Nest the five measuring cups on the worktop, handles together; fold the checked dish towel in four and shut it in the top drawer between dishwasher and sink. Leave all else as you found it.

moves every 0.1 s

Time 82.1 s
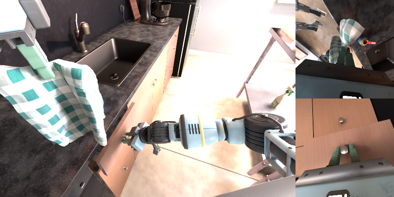C544 R475648334430565528463501407027e585588304 L452540306498599511460489591004e391517268 E488544

R500500499500500500493 L501500500498519502500
L502500501498519502500
L503500501499519501500
R504500497499500500500 L506501503499519501500
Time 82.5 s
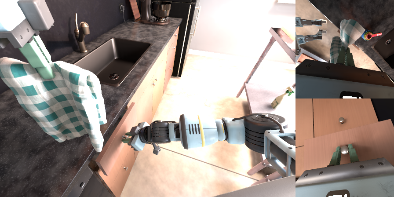C544 R475648334430565529463501407025e585588303 L453540306498600509488491599004e392519270 E488544

R512500494499500499493 L509502505498519501500
R521500490499500498504 L514503508498519501500
R528500488498500497500 L518504510499519501500
R535500485498500496500 L521505511499519501500
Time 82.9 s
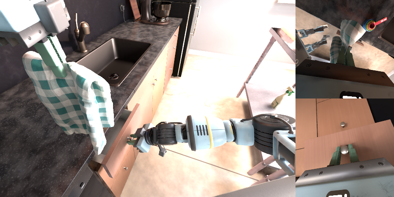C544 R483648331432567528463501407025e592587302 L459541310499600506516494599004e397520274 E488544

R543501482498500495500 L522505512499519501500
R548501480497500495500 L524506513499519501500
R550501479497500494500 L525506514499519501500
R551501479497500494500 L526506514499519501500
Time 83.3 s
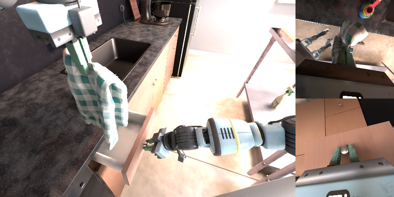C544 R502648323437573526463501407025e608582296 L469544316499600504543497590004e407522280 E488544

R551502479497500494500 L525506515499519500500
R551502478497500494500 L525506514499519500500
R551502478497500494500 L524506514499520500500
R551502478497499493500 L523505513500520500500
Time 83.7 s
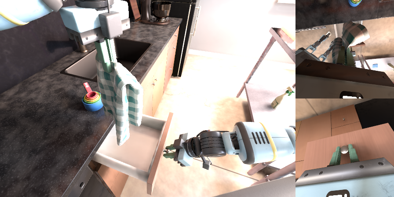C544 R524648315443579523463501407025e623573286 L479547322500600502568499574004e419524285 E488544

R551502478497499493500 L521504511500519500500
R550502478497499493500 L518504510499519500500
R548502480497499493500 L515503508499519500500
R540501483497499494500 L511502506499517500500
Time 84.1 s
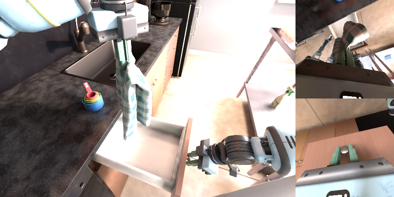C544 R545648307451585520464501407025e635564273 L487548327500600501585500552004e428525287 E488544

R530501486497499495500 L507501504500514500500
R518501491498499497500 L504501502500509500500
R508501495
hold
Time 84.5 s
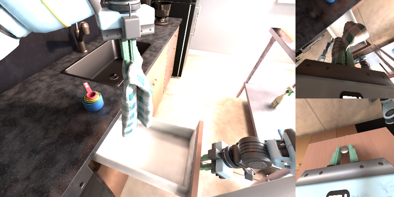C544 R554648303454587518464501407025e639560267 L489549328500600500592500539004e431525288 E488544

hold
hold
hold
hold
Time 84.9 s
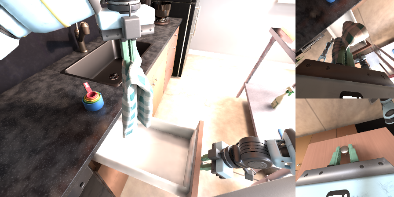C544 R554648303454587518464501407025e639560267 L489549328500600500592500540004e431525288 E488544

hold
hold
hold
hold
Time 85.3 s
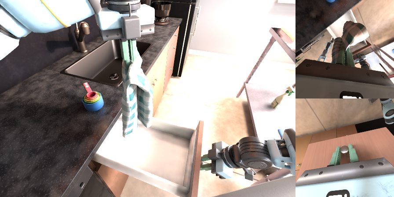C544 R554648303454587518464501407025e639560267 L489549328500600500592500540004e431525288 E488544

hold
hold
hold
hold
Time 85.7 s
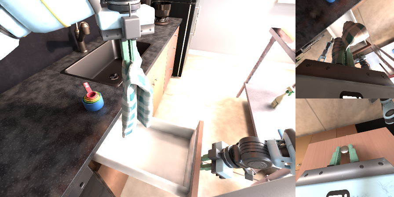C544 R554648303454587518464501407025e639560267 L489549328500600500592500540004e431525288 E488544

hold
hold
hold
hold
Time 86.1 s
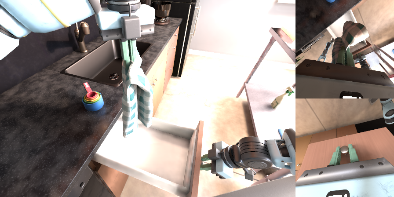C544 R554648303454587518464501407025e639560267 L489549328500600500592500540004e431525288 E488544

hold
hold
hold
hold
hold
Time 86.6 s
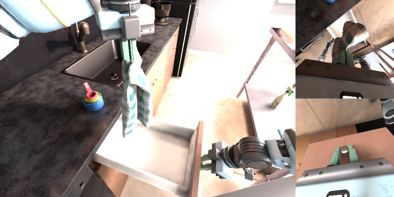C544 R554648303454587518464501407025e639560267 L489549328500600500592500540004e431525288 E488544

hold
hold
hold
hold
hold
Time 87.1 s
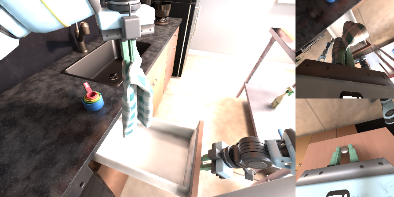C544 R554648303454587518464501407025e639560267 L489549328500600500592500540004e431525288 E488544

L500508500500504500500e496500499
L500519501500508500500e491500498
L499531502500512500500e489503499
L497539502500515500500e487512501
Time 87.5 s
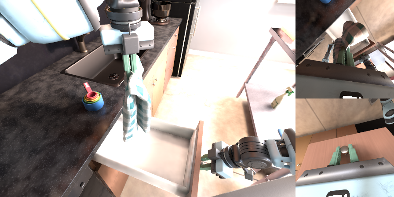C544 R554648304454587518465501407025e639560268 L489559329500600500596500527004e428526288 E488544

L494544503500517500500e487520503
L490547505499517500500e486526503
L484544508500514499500e483524501
L477540510500510500500
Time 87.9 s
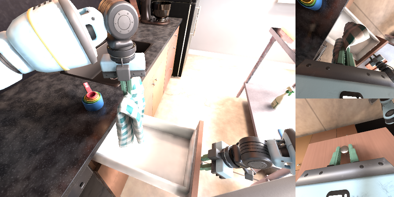C544 R554648303454587518465501406025e639560267 L484578332500600500600500505004e422535289 E488544

L471536511500508500500
L469534512500506500500
L469533513500505500500
L475533510500504500500
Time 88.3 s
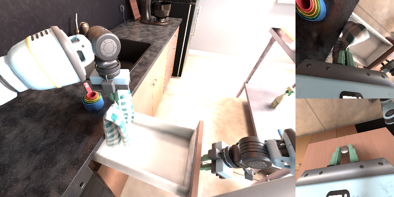C544 R554648303454587518465500406025e639560267 L471593337500600499600500496004e414544287 E488544

L496531502501503500500
L519529493501502500500
L533527488500502500500
L535525486
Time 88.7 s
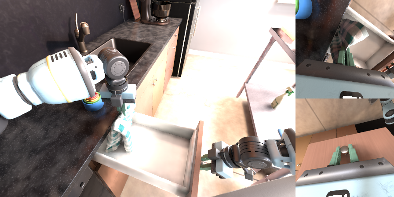C544 R554648303454587518465500406025e639560268 L479606335500600499600500493004e416552288 E488544

L535525486500502498500
L536527485499503496500
L536528485498503494500
L537528485498503493500
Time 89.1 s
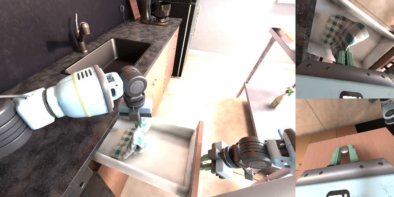C544 R554648303454587518465500406025e639560267 L494617328506600497599494490004e424559289 E488544

L538529484498504492500
L538529484498504492500
L537529485498504491500
L537529485498504491500
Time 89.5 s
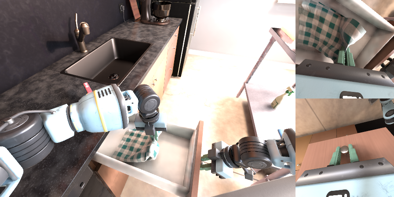C544 R554648303455587518465500406025e639560267 L510630322518598493597481484004e432570288 E488544

L536529485498504492500
L536528485498504492500
L531526487499504493500
L525523489500504495500e517513495
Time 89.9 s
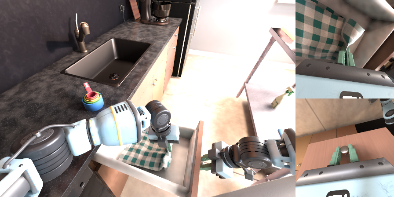C544 R554648303454587518465500406025e639560267 L524642316527596489593471479004e441580286 E488544

L520521491500504496500
L517520492500504496500
L514518494501504497500
L512516495501503498500
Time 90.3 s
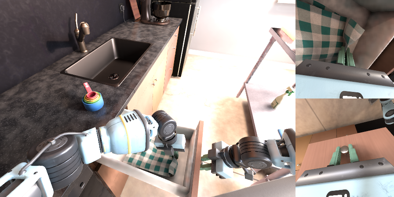C544 R554648303454587518465500406025e639560267 L531650313531594488590467474004e447584283 E488544

L507509497
L502503498500501499527
hold
L500500500500500500500
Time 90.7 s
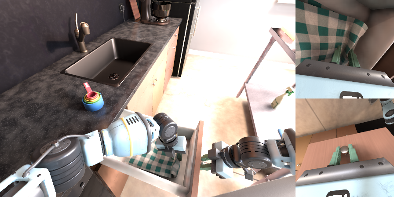C544 R554648303454587518465501406025e639560267 L533652312532594487590466472030e449586282 E488544

hold
hold
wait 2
L497492501
L495483502
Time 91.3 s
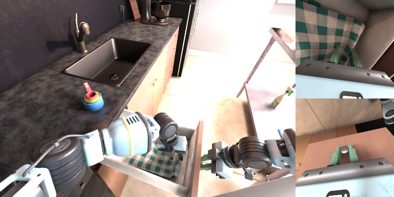C544 R554648303454587518465501406025e639560267 L532651313532594488590466473031e448585283 E488544

L493473503
L491466504500500501500
L486462508500499503500e487477510
L482462511501499504500e487474510
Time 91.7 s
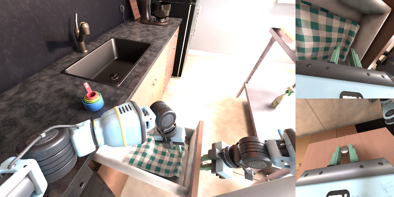C544 R554648303454587518465501406025e639560267 L528637315530595488591468473031e443578286 E488544

L478462514502498506500
L476461516502498507500
L475462517502498508500
L475462517502498508500
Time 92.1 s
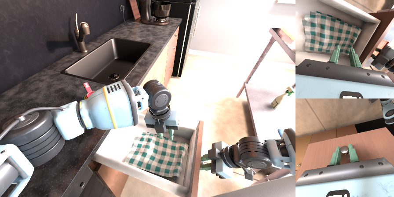C544 R554648304454587518465501406025e639560268 L518621322521597492594478475031e438567290 E488544

L477463516502498508500
L478466516502498507500
L482474512501498505500
L487482508501499504500e497483502
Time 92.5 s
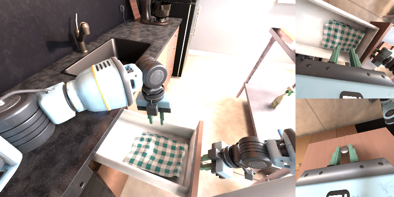C544 R554648304454587518465500406025e639560268 L509607328512599495597487477031e436557291 E488544

L494490504
hold
hold
hold
hold
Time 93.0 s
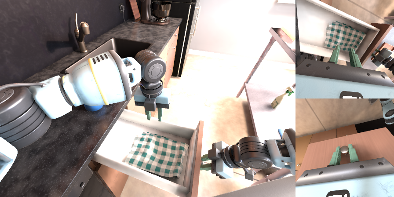C544 R554648303454587518465500406025e639560267 L507604329510599496597490477031e436554291 E488544

R493500501 L494497494500499500500
R485500503500500502500 L488492486500498501500
R473500508501500504500 L480486478500498501500
R465500510501500504500 L474482472500498500500
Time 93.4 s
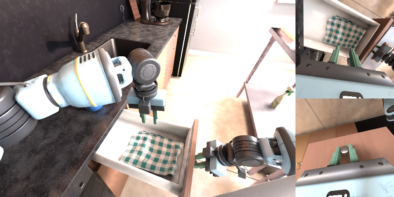C544 R547648306452586519464501407025e636562271 L501600322509600496597491480031e429553291 E488544

R461500512501499505500 L469479467500497501500
R459500513501499506500 L467478465500497501500
R458500513502499506500 L467477463499497501500e462488488
R458500513502499505500 L467477464499497501500e465487487
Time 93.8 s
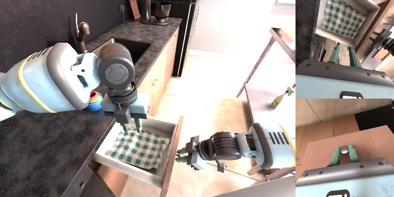C544 R531648312447582521464500407025e629570281 L487590307508600497598492484031e412550287 E488544

R457500513501499505500 L466477464500497501500e465487485
R454500514501499506500e471517524 L465479464500497501500
R450500516502499507500e467518524 L463482467499496502500
R447500517502499507500e463519523 L462486471499496502500
